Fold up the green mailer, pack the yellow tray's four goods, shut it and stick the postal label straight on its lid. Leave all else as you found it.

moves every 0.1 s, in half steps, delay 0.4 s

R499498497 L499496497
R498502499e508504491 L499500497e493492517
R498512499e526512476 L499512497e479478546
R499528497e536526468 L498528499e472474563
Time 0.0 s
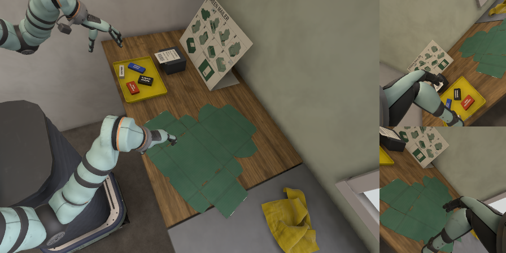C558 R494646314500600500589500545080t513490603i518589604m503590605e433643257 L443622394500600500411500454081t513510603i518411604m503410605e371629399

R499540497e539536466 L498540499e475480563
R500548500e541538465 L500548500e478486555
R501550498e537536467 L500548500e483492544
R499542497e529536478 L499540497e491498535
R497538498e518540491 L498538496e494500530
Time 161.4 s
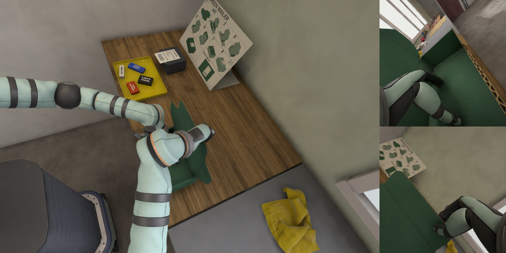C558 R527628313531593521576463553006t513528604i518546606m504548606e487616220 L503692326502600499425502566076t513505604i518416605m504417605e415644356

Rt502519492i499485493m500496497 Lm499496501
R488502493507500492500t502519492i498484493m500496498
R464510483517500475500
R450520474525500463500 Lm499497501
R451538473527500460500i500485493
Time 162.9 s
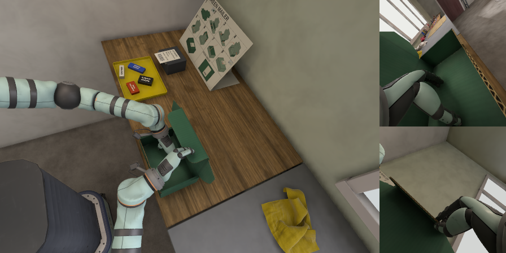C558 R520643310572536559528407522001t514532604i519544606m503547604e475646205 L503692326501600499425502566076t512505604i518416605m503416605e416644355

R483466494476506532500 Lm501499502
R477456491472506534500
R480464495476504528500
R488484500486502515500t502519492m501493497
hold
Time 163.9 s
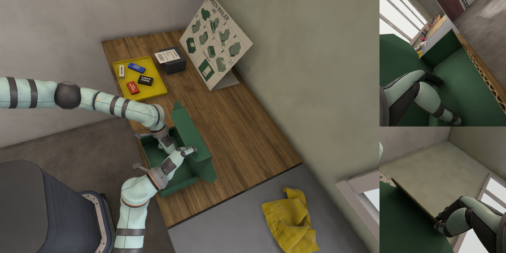C558 R520641310569546555536411528001t513531604i519544606m503546605e476645205 L504692326502600499425502566076t513505605i518416605m504417605e416644356

R481460470491502511500t501498500i501501501m500503500e512474479
R472454446t500498500i500502501m500504500e505480454 L496510500m500499501
R468450434499500502500t500494500i500506500m500506500e499480443 L490482497
R467454438t500489500i500514500m500511500e497480447 L483448494t500500501
R476470462t500484500i499518499m500514500 L471422494m500501500
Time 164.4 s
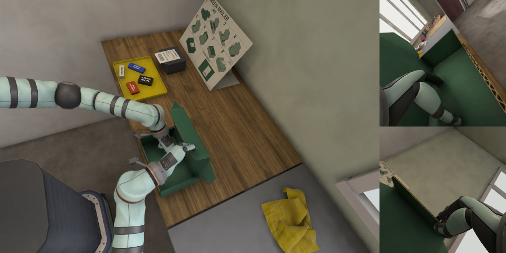C558 R519636309564560548548420536003t513530604i519545606m503546605e480638205 L504692326502600499425502566076t513505604i518416605m504416605e416644356

Rt499483500i499517499m500515500 L456420499m500501499
Rt499489500i499511499m500511500 L445422502
R499498502t500496500 L442432502t499499500
L461458502
hold
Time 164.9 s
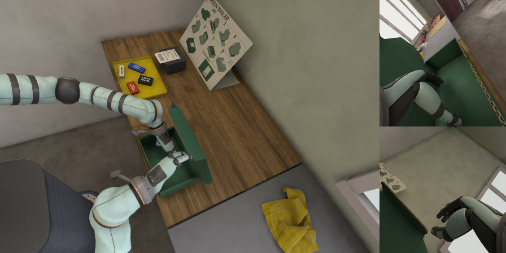C558 R512625295563562547550421537031t513516604i518561606m503560605e480633193 L499680325500600500425500566077t513506605i518416605m504416606e412641364

R499498497
hold
hold
hold
R496498500
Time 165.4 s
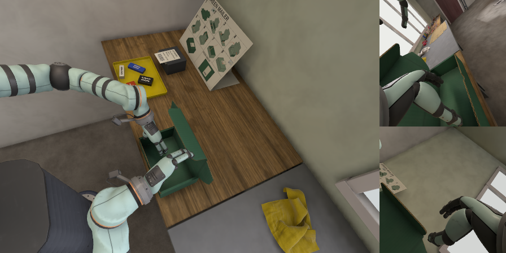C558 R512625295563562547550421537046t513510604i518569606m503569605e480633193 L490669326500600500425500566076t513505605i518416605m504416605e408638370

R496498500
hold
hold
R495508474512506514500 L486496527502480501500t500496500i500506500m500505500
R493518446525512529500 L475496557504458500500
R492522436529514534500 L469494566504450500500t500496500i500506500m500505500
